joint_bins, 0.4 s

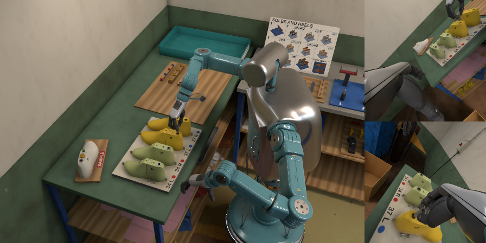R joints 96 42 -79 118 69 -68 35, 499 -84 966, 1 0 -100, 74 67 1, 9, tips 14 33 124, 24 57 125, 6 57 125. L joints 32 79 -3 121 89 -74 4, 449 350 997, 0 0 -100, -87 50 0, 96, tips 15 12 123, 21 -106 124, 4 -106 125. Torso joints 236. Base. Camera 570 1283 2246, -5 -74 -67, -100 10 -3

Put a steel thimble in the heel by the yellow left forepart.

121 129 124 130 115 132 132 0 128 128 128 128 128 128 128 128 128 128 128 128 128 128 128 128 255 128 128 128 128 128 128 128 128 128 128 128 128 128
